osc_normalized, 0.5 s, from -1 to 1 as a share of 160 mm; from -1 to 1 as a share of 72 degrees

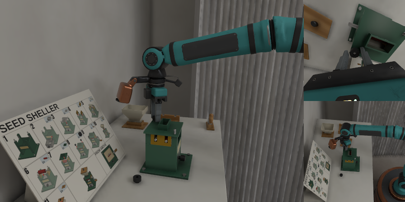R 612 -283 164, 0 0 -100, -27 96 0, 36. Camera 659 550 446, -4 -97 -25, -100 4 1

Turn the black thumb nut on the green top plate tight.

[0.001, 0.002, -0.002, 0.000, 0.002, -0.100, 0.99]
